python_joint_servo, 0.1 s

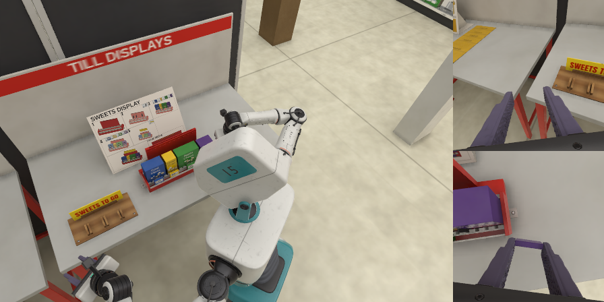R joints 109 90 -93 136 -91 102 92, 320 -390 961, 15 -17 -98, -73 -68 1, 45. L joints 88 97 -66 135 -111 63 44, 477 380 1087, 82 0 -57, 0 -100 0, 51. Torso joints 320. Base. Camera -47 448 2108, 25 -56 -79, -89 -46 5
right.servo_j([1.904, 1.568, -1.615, 2.378, -1.586, 1.786, 1.601])
right.gripper.move(0.045)
left.servo_j([1.528, 1.685, -1.153, 2.348, -1.930, 1.096, 0.775])
left.gripper.move(0.051)
torso.move(0.320)
base.move(0.000, 0.000, 0.000)

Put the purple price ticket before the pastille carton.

right.servo_j([1.890, 1.473, -1.605, 2.399, -1.555, 1.739, 1.559])
right.gripper.move(0.032)
left.servo_j([1.528, 1.684, -1.153, 2.347, -1.931, 1.096, 0.775])
